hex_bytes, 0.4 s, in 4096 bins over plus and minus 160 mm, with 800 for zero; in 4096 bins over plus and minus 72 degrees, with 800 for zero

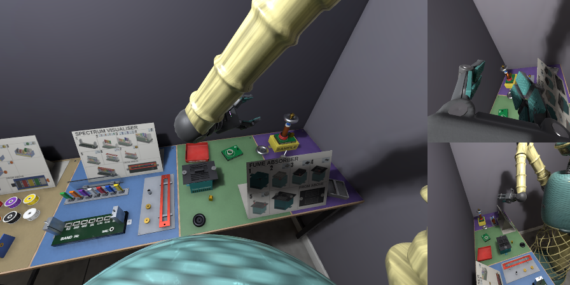R 116 322 461, 73 25 63, 35 67 -66, 65. Base. Head 6 46. Camera 849, 0 72 70, 100 0 0

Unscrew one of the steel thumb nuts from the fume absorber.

3FD96884D666714B43A06800800800800800
